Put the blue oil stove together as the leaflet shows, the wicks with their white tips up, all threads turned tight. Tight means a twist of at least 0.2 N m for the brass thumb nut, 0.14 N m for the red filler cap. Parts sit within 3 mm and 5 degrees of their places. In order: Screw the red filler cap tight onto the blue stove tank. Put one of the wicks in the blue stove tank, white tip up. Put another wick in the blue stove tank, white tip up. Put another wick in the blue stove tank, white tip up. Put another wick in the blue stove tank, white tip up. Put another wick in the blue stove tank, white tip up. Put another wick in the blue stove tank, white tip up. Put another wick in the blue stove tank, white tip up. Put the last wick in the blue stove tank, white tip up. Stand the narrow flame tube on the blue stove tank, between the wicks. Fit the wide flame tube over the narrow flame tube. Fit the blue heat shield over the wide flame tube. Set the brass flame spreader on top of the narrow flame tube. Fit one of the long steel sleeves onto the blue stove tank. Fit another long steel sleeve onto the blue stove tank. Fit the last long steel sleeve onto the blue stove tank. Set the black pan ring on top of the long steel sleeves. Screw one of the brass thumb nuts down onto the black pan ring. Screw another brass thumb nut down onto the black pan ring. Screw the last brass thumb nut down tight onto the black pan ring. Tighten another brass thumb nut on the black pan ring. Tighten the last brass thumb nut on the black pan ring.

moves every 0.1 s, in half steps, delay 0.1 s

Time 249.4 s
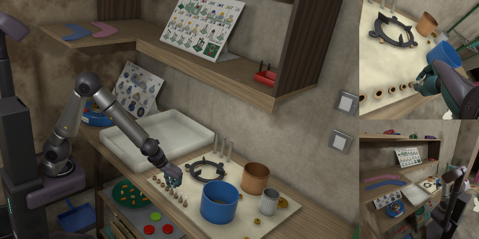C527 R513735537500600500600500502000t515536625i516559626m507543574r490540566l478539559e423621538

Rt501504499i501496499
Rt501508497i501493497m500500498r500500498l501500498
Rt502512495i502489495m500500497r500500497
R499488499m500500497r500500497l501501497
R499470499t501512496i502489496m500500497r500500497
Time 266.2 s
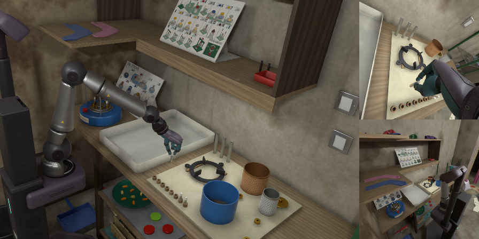C527 R509710569500600500599500517000t515537624i516557625m506544566r490542559l478541554e407616550

R450456620500472500500
R447458620501472501500
R446460618501470501500
R441460617501470501500
R438462617501470499500
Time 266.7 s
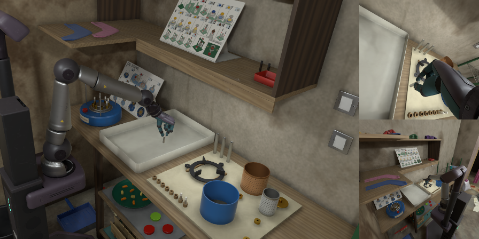C527 R498701595500600499593500537000t515537624i516557625m506544566r490542559l478541554e400615550

R434464616500468500500
R433466615500468500500
R430468612501468501500
R427470612501468501500t500504499i501495498m500500501
R423472611501468501500
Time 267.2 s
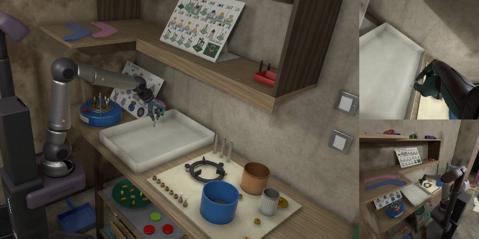C527 R484693620500600499582500558000t515537624i516557625m506544566r490542559l478541554e397614551

R421474610500468500500
R418476607501468499500
R417478605503468500500
R414480603501468501500
R412482601501468501500
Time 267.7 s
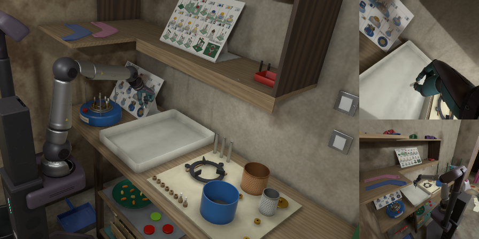C527 R467688644500600500566500575000t515537624i516557625m506544567r490542559l478541554e397615554

R408486600500468500500
R407488599500470500500
R404492596500470500500
R401494593501470501500
R399498589501470501500
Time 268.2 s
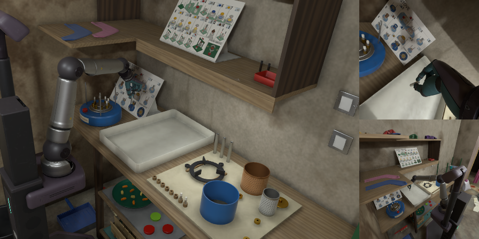C527 R447686666500600499547501588000t515537624i516557625m506544567r490542559l478541554e400616561

R396502587503472500500
R396508584503474500500
R393514581501474501500
R393522578500476500500
R391530574500476500500
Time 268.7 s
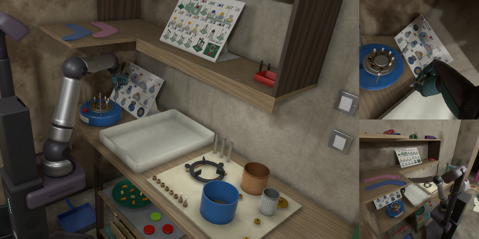C527 R425688685500600500527500596000t515537624i516557625m506544567r490542559l478541554e401620572

R393542570500478500500
R398554561501478501500
R412570549501480501500
R431582534503482500500
R458580519
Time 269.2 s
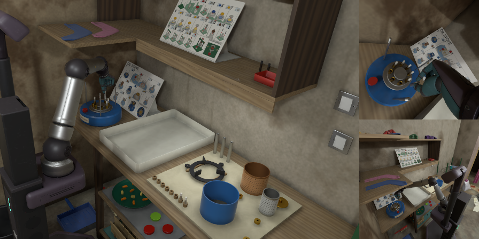C527 R404699699500600499511501599000t515537624i516557625m506544567r490542559l478541554e400625584

R478568507501492501500
R494542500
R500518497500498500500
hold
hold
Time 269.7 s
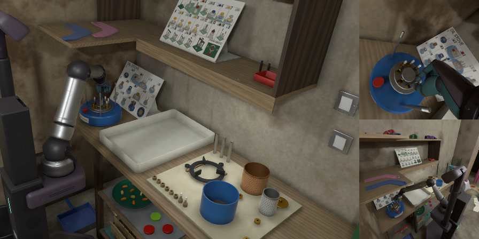C527 R400710701500600500507500600000t515537624i516557625m506544567r490542559l478541554e400629590

hold
R500498497
hold
hold
R501498496
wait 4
R499498499
R496498499
R496502499
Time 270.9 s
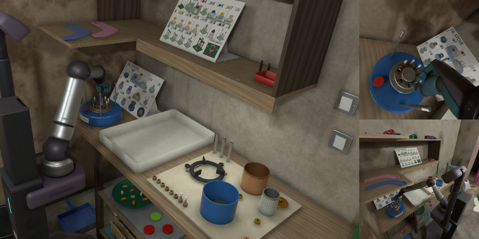C527 R400710701500600500507500600000t515537624i516557625m506544567r490542559l478541554e400629590

R497506497
R500510497
R500510497
R500510497
R500510497
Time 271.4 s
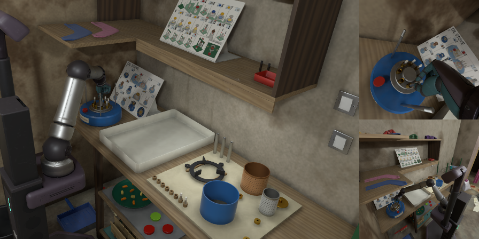C527 R399712701500600499507501600000t515537624i516557625m506544567r490542559l478541554e400629590

R500510497
R500510497
R500510497
R500510497
R499510499
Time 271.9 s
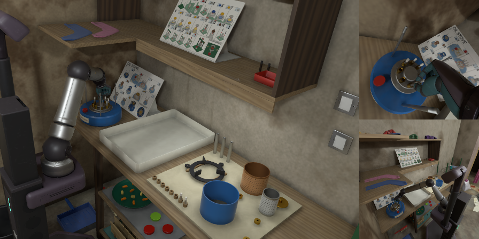C527 R399715701500600499507501600000t515537624i516557625m506544567r490542559l478541554e400630591

R499510499
R500510497
R500510497
hold
hold
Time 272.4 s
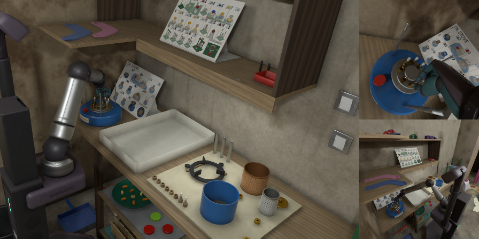C527 R399717701500600499507501600000t515537624i516557625m506544567r490542559l478541554e400630592

hold
hold
Rt500503499i500498499
Rt500501500i500499500
Rt500498500i500502500
Rt500495500i500504500
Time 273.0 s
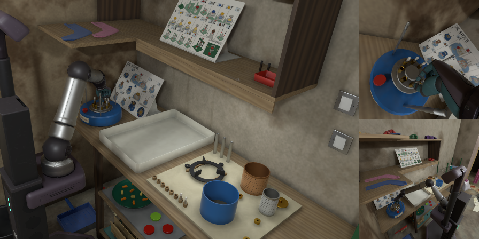C527 R399718701500600499507501600000t515536624i516558625m506544567r490542559l478541554e400631592

Rt500492500i499507500m500500502r500499502l500500501
Rm500499503r500500502l500498503
Rm500499505r500500503
Rt500499500r500500503l500499504
R501488499l501499502
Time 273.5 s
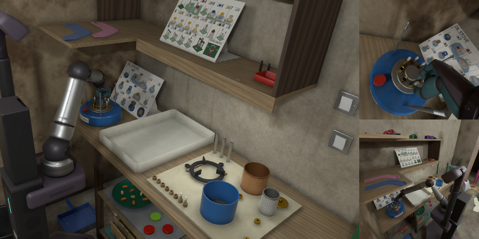C527 R399718701500600499507500600011t515528624i515565625m506543571r490542562l478539556e400631592

R504472501m500500502r500500502l501500502
R517456502500504500500r500500502
R536452503500508500500
R562458492500512500500r500499501l500500501
R585470469500514500500
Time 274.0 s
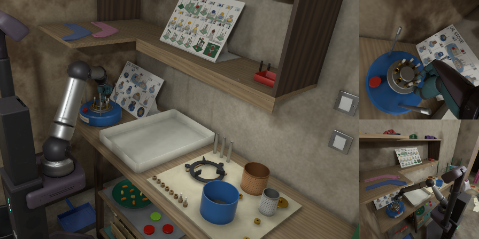C527 R403711702500600499509501600011t515528624i515565625m506543574r490541565l479539559e400630591

R601482446500518500500r500499501
R606494426500520500500
R604504413501522499500
R598510405501524499500
R595514400500526500500
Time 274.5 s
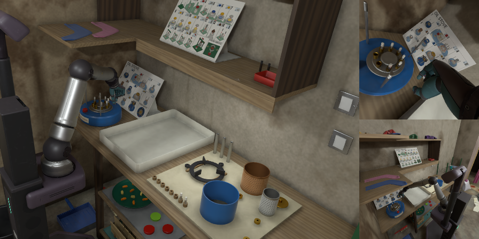C527 R424709689500600500523500597011t515528624i515565625m506543574r490540566l479539560e404625582

R592516397500526500500
R589518394500528500500
R583518392500528500500
R580518389500530500500
R579518388500530500500
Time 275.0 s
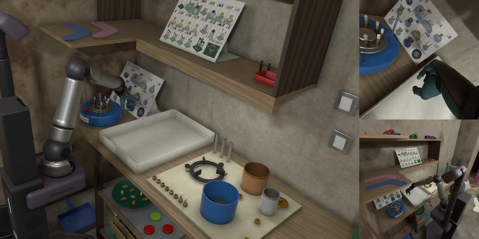C527 R443713668500600500542500591011t515528624i515565625m506543574r490540566l479539560e404620570

R577518386500530500500
R576518385500530500500
R574516384499532499500
R571516384499532499500
R570516382497532500500
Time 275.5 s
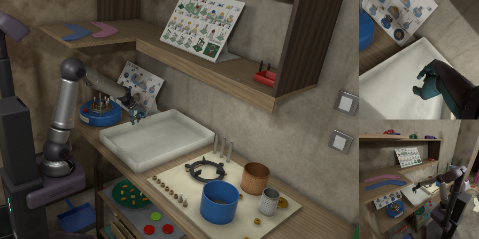C527 R460717644500600500562500578011t515528624i515565625m506543574r490540566l479539560e402617561

R569516381500534500500
R566516378500534500500
R564514377500534500500
R563514378500532500500
R563514378500532500500
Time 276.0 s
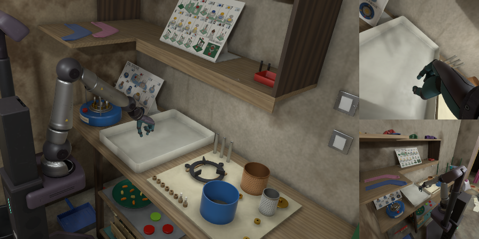C527 R474721618500600500579500561011t515528624i515565625m506543574r490540566l479539560e401615555

R561514377500532500500
R560512376499532499500
R558512374499532499500
R558510374499530499500
R558510374500530500500
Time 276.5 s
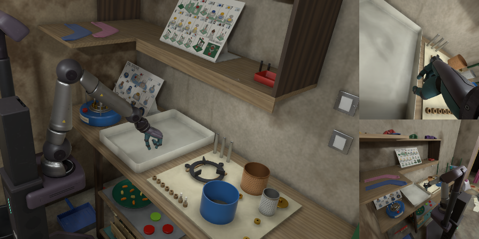C527 R488724592500600500591500540011t515528624i515565625m506543574r490540566l479539560e402615551

R557510373500530500500
R555510374500530500500
R555508374500528500500
R555508374500528500500
R557508373499526499500
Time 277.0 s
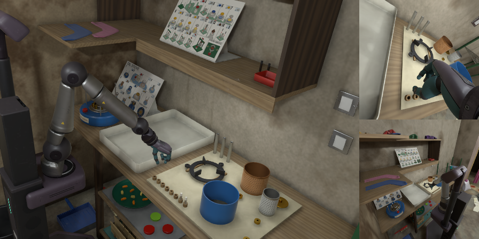C527 R500726566500600501598500520011t515528624i515565625m506543574r490540566l479539560e408616547

R557510376499526499500
R558510377499524499500
R563510378500524500500
R566512381500522500500
R563514395500518500500
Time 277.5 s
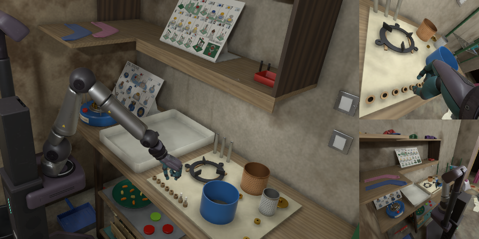C527 R513728539500600500600500501011t515528624i515565625m506543574r490540566l479539560e417619540

R556516416499514499500
R540522444499510499500
R521532471
R508532488
hold
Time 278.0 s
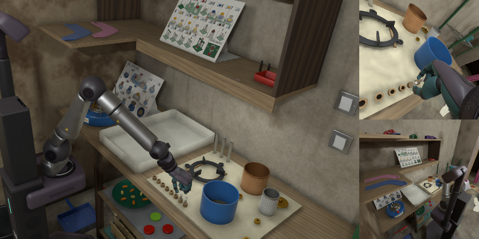C527 R523733525500600500600500493011t515528624i515565625m506543574r490540566l479539560e428624535

hold
hold
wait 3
R497498503
hold
hold
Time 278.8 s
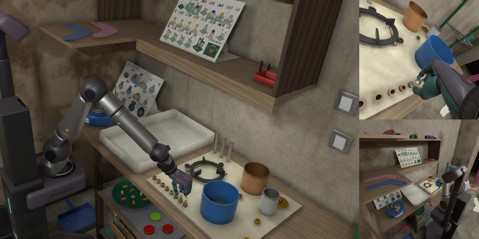C527 R523735525500600500600500493011t515528624i515565625m506543574r490540566l479539560e430625534

R497500500
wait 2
Rt500505500i500496500
hold
Rt500505500i500495500
Rt500504500i501495500
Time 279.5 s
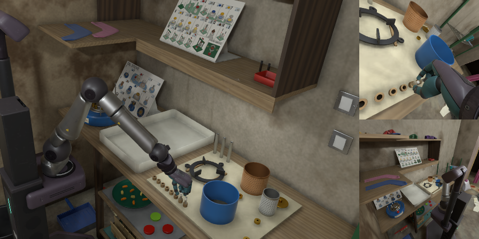C527 R523735525500600500600500493006t515532624i515563625m506543574r490540566l479539560e430625534

Rt500504500i501495500
Rt500504500i501495500
Rt500505500i500495500
Rt500503499i500496499
Rt501507497i501492497m500500498r500500498l500501498
